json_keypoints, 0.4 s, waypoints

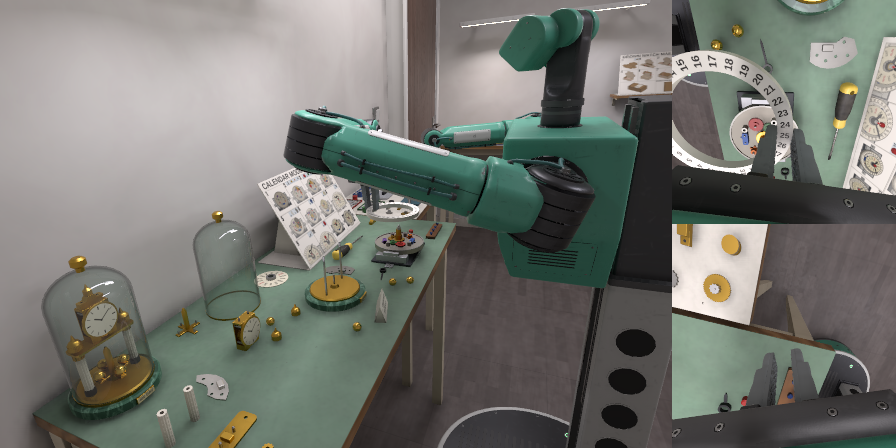R 426 -522 955, 0 0 -100, -91 -42 0, 16. L 498 -78 1042, -3 -11 -99, 99 -16 -1, 16. Base. Camera 108 936 1383, 42 -84 -34, -90 -43 -7
{"right": {"points": [426.6, -522.2, 1075.2, 442.9, -514.8, 955.2, 409.8, -530.0, 955.2]}, "left": {"points": [501.4, -64.1, 1161.0, 515.9, -80.6, 1041.7, 480.7, -74.8, 1041.9]}, "base": [0.0, 0.0, 0.000]}

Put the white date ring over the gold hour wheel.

{"right": {"points": [426.7, -522.3, 1075.3, 443.0, -515.0, 955.2, 410.0, -530.1, 955.3]}, "left": {"points": [518.2, -167.2, 1119.1, 525.4, -183.2, 999.9, 505.5, -179.8, 1000.0]}, "base": [0.1, 0.1, 0.000]}
